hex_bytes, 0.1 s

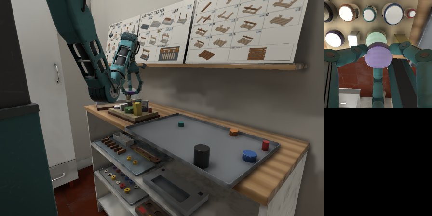R -158 148 906, 0 100 0, 25 0 -97, 41, tips 0 -28 152, 26 15 152, -25 14 152. Camera 287, 0 25 97, 100 1 0

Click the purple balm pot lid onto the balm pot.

75D6FC8207E97F977CD2A80080080080D800800800800800
